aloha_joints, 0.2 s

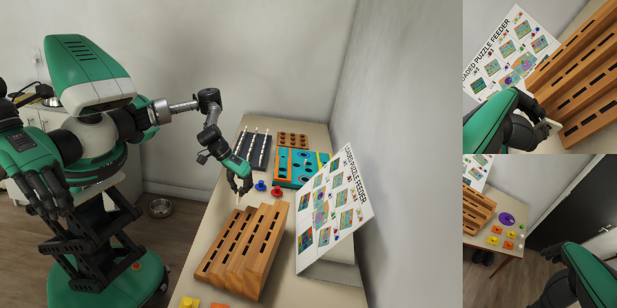R joints 32 115 25 107 113 -85 26, 438 -348 366, 0 0 -100, 100 0 0, 96, tips 15 -12 123, 21 106 124, 4 106 125, -13 107 122, -28 104 102. L joints 124 53 -100 115 60 -82 72, 581 189 124, 5 12 -99, -98 -17 -7, 3, tips 15 -37 124, 24 -55 125, 6 -55 125, -10 -42 56, -22 -41 51. Torso joints 131. Base. Camera 972 -601 755, -42 77 -48, 86 51 7
[2.160, 0.923, -1.740, 2.008, 1.050, -1.432, 1.261, 0.03, 0.015, -0.037, 0.124, 0.024, -0.055, 0.125, 0.006, -0.055, 0.125, -0.010, -0.042, 0.056, -0.022, -0.041, 0.051, 0.564, 2.005, 0.434, 1.866, 1.969, -1.489, 0.449, 1.00, 0.015, -0.012, 0.123, 0.021, 0.106, 0.124, 0.004, 0.106, 0.125, -0.013, 0.107, 0.122, -0.028, 0.104, 0.102, 0.131, 0.000, 0.000, 0.000]

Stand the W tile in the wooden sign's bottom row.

[2.107, 0.895, -1.761, 1.999, 0.990, -1.402, 1.308, 0.00, 0.016, -0.050, 0.119, 0.023, -0.049, 0.123, 0.005, -0.048, 0.122, -0.010, -0.042, 0.057, -0.021, -0.041, 0.051, 0.563, 2.005, 0.433, 1.868, 1.968, -1.487, 0.450, 1.00, 0.015, -0.012, 0.123, 0.021, 0.106, 0.124, 0.004, 0.106, 0.125, -0.013, 0.107, 0.122, -0.028, 0.104, 0.102, 0.132, 0.000, 0.000, 0.000]
